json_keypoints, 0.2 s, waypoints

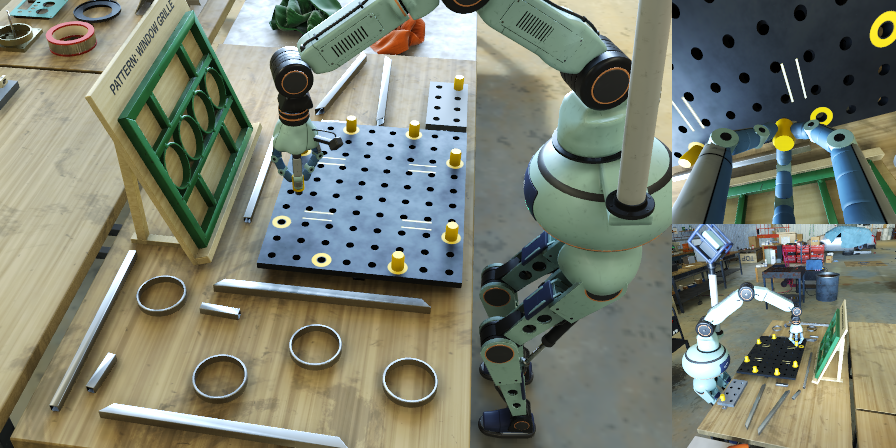R 557 192 113, -1 -1 -100, 74 68 -1, 18, tips 0 -16 145, 14 9 145, -15 9 145. Base. Camera 292 1416 1098, 11 -74 -67, -99 -14 -1
{"arm": {"points": [557.8, 193.2, 232.9, 542.9, 179.1, 113.1, 570.6, 204.6, 112.6], "thumb": [0.0, -16.4, 145.1], "index": [14.1, 8.8, 145.0], "middle": [-15.2, 8.9, 145.3]}, "base": [0.0, 0.0, 0.000]}

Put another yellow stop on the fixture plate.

{"arm": {"points": [580.0, 237.3, 227.9, 564.5, 222.8, 108.0, 594.7, 250.6, 107.8], "thumb": [0.0, 11.4, 127.2], "index": [-18.8, -10.4, 117.1], "middle": [18.9, -12.1, 116.4]}, "base": [-0.1, 0.0, 0.000]}
